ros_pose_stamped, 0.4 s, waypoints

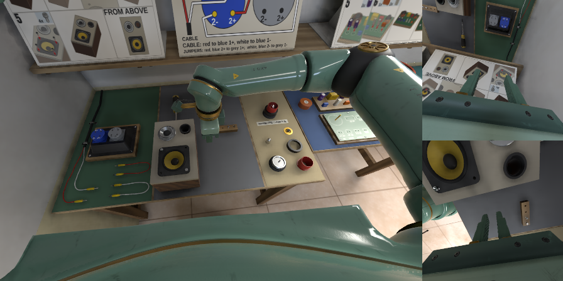R 408 -22 148, 0 0 -100, 100 2 0, 18. L 578 422 473, 23 -11 -97, 3 99 -11, 53. Base. Head -5 59. Camera 126 -6 596, 51 -4 -86, -9 -100 0
right_pose: {position: {x: 0.4082, y: -0.0223, z: 0.1482}, orientation: {x: -0.701, y: -0.714, z: 0.001, w: 0.001}}
right_gripper: {position: 0.0178}
left_pose: {position: {x: 0.5782, y: 0.4216, z: 0.4730}, orientation: {x: 0.007, y: 0.991, z: -0.054, w: 0.119}}
left_gripper: {position: 0.0535}
base: {forward: 0.0000, left: 0.0000, turn_left: 0.000}
head: {pan: -0.085, tilt: 1.036}

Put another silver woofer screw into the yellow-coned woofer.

right_pose: {position: {x: 0.5194, y: -0.1103, z: 0.0850}, orientation: {x: -0.701, y: -0.713, z: 0.000, w: -0.001}}
left_pose: {position: {x: 0.5781, y: 0.4219, z: 0.4729}, orientation: {x: 0.007, y: 0.991, z: -0.054, w: 0.119}}
base: {forward: 0.0001, left: 0.0002, turn_left: 0.000}
